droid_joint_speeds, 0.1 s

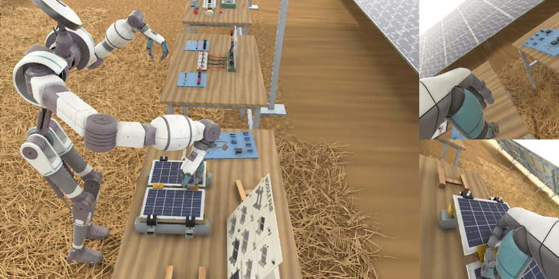R joints 106 48 -99 79 78 -113 162, 722 -458 116, 1 0 -100, -67 -74 -1, 1, tips 25 43 133, 28 73 135, 9 55 79. L joints 4 56 49 133 69 -96 14, 444 524 291, 0 1 -100, -100 0 0, 40, tips 21 -28 153, 33 -89 155, 9 -88 155. Torso joints 503. Base. Camera 807 -1739 1232, -1 83 -56, 100 3 2

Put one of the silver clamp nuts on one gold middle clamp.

[0.29, 0.03, -0.43, 0.16, 0.00, 0.25, -0.31, 1.00, 0.000, -0.050, 0.010, 0.000, 0.040, 0.030, 0.000, 0.000, 0.018, 0.00, 0.00, -0.01, 0.00, -0.01, 0.00, 0.00, 0.67, 0.000, 0.000, 0.000, 0.000, 0.000, 0.000, 0.000, 0.000, 0.000, 0.002, 0.000, 0.000, 0.00]
